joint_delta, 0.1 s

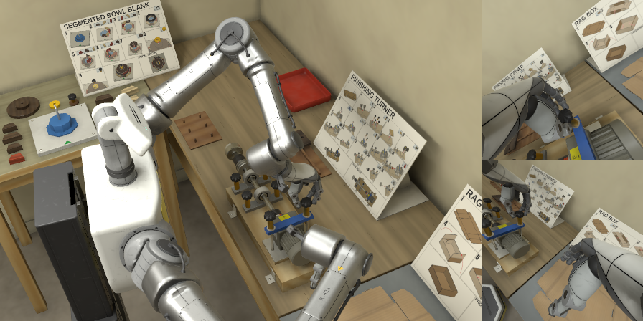R joints 55 90 -45 119 -80 62 -159, 476 -264 248, -22 12 -97, 89 43 -14, 89, tips 10 -2 134, 25 104 136, 6 104 135, -12 104 131. L joints 116 39 -101 115 -106 74 -64, 517 16 210, 0 0 -100, -98 -21 0, 24, tips 15 -29 134, 26 -72 136, 3 -67 135, -11 -47 60. Torso joints 712. Base. Camera 127 -1173 1492, 14 73 -66, 96 -26 -9

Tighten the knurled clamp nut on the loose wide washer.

R500500500500500500499499t500499500m500501499r500500500 L500492500493508510515503t500501500i500498500m501497500r500500500 B500500500
